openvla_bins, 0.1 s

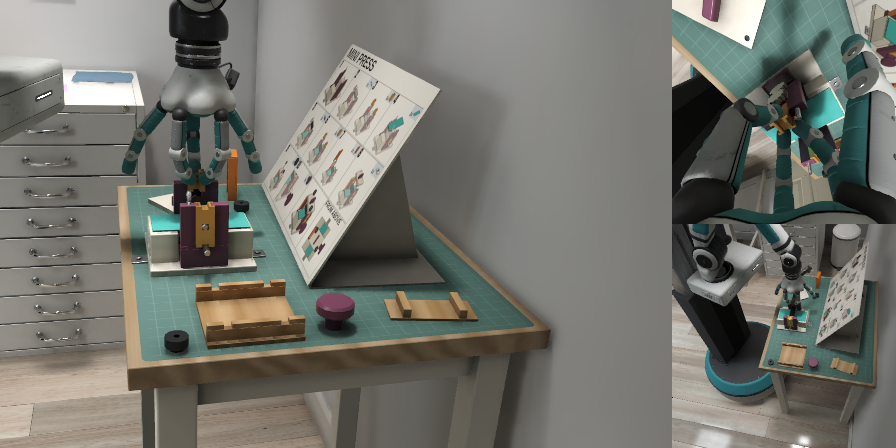R -196 -72 1004, -9 93 36, 29 37 -88, 17, tips 0 -16 146, 89 -29 145, 10 13 145, -10 13 146, -90 -29 145. Base. Camera 411, 7 -93 -35

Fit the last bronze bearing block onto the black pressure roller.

128 130 129 128 128 128 3 128 128 128 128 128 128 128 128 128 128 128 128 128 128 128 128 128 128
